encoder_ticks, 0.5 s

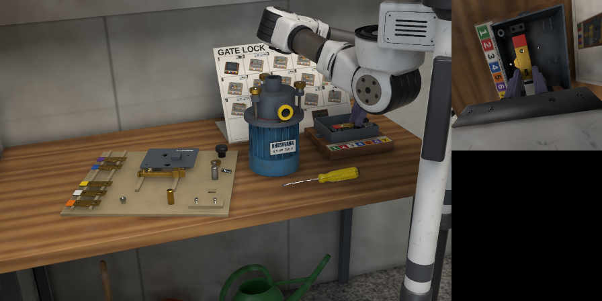R joints 24 101 105 107 86 90 7, 410 -421 71, 22 20 -96, 69 -72 0, 23. Torso joints 666. Base. Camera 10 1050 663, 46 -79 -41, -88 -48 -5
2320,3198,3239,3270,3025,3070,2129,23,666,0,0,2048

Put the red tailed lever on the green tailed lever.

2324,3186,3253,3267,3039,3061,2126,0,666,0,0,2048
